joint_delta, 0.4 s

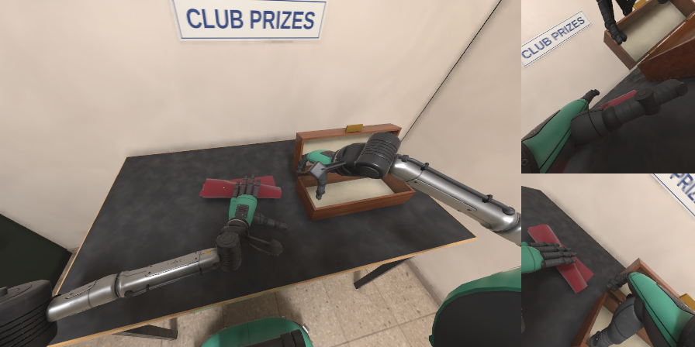R joints 18 68 -16 136 44 -71 42, 448 -233 148, 9 1 -100, 99 14 9, 89, tips 14 -5 124, 24 98 126, 6 98 125, -10 41 66, -21 39 60. L joints 49 28 -87 108 -25 -62 84, 472 -65 16, 49 -17 -86, -81 29 -52, 96, tips 123 -8 35, 27 -143 96, 5 -154 102, -18 -145 97, -40 -123 85. Torso joints 243. Base. Camera 139 -17 518, 69 -16 -70, -19 -98 2

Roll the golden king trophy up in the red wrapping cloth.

R493506505502501505502499t500500500i500499500m500500500r500500500l500500500 L489491497429470576527500t500500500i500500500m500500500r500500500l500500500 B500500500
